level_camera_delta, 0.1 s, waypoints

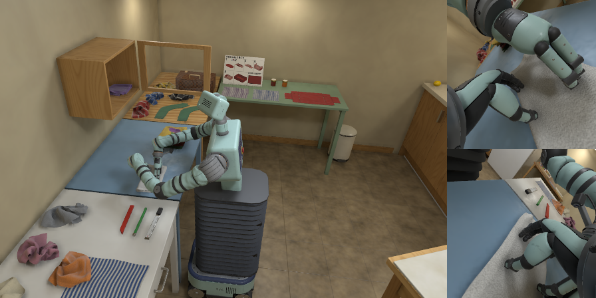R -344 1210 1571, 0 100 -3, -7 -3 -100, 54, tips 13 6 105, 18 72 105, 3 73 106. L -427 1209 1574, 0 100 3, -6 3 -100, 54, tips 12 -6 104, 18 -73 105, 3 -72 105. Base. Camera 1227, 3 54 84, 100 -5 0

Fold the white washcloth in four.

R500503501500502500499t500500500i500500500m501500499 L500501500500499500501t500500500i500500500m500499500 B501499501
